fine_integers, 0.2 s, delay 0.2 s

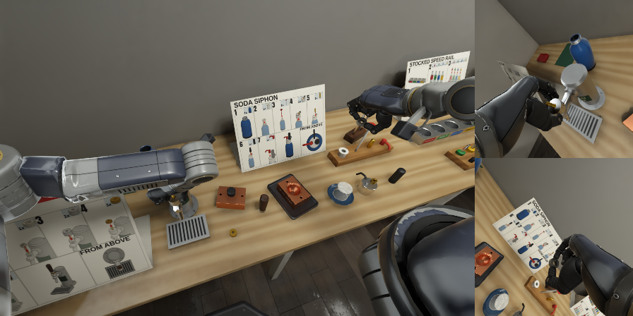R 421 -459 376, 27 -20 -94, 94 27 21, 9, tips 17 29 106, 18 62 108, 6 45 64, -10 42 58, -22 41 52. L 450 54 215, 0 0 -100, -57 -82 0, 33, tips 13 -22 124, 24 -70 126, 5 -70 125, -10 -43 56, -22 -42 51. Base. Head -17 49. Camera 108 -26 726, 63 -20 -75, -30 -95 0
42111,-45863,37649,17131,22118,63,873,1713,2947,10641,1789,6172,10759,640,4468,6410,-989,4236,5758,-2164,4147,5175,45031,5358,21450,-29975,9362,-51,3312,1297,-2162,12422,2375,-6980,12568,530,-6968,12531,-1007,-4312,5573,-2207,-4214,5089,0,0,0,-3018,8494

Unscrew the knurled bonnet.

42094,-45831,37625,17125,22112,60,536,1690,3085,10547,1852,5702,10567,642,4473,6406,-1002,4213,5753,-2095,4060,5228,45012,5380,21428,-27720,14737,-8,4097,1397,-1862,12422,2381,-7550,12569,630,-7468,12531,-995,-4087,6369,-2201,-3998,5617,2,3,0,-2994,8483
